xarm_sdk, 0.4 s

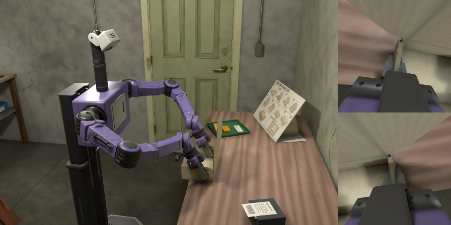R 587 -125 853, 50 -3 -86, -5 -100 1, 13. L 596 106 844, 48 -3 -88, -5 -100 0, 13. Base. Camera 720 -1456 1736, -20 90 -38, 98 21 -3
right.set_servo_cartesian([587.3, -124.6, 853.2, 179.6, -30.2, -2.4])
right.set_gripper_position(119)
left.set_servo_cartesian([596.2, 105.9, 843.8, 179.8, -28.7, -2.8])
left.set_gripper_position(121)
base.move(0.0, 0.0, 0.0)

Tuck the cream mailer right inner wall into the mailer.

right.set_servo_cartesian([590.0, -128.2, 834.9, 180.2, -29.8, -2.3])
right.set_gripper_position(87)
left.set_servo_cartesian([600.7, 104.0, 834.5, 180.1, -30.3, -2.4])
left.set_gripper_position(88)
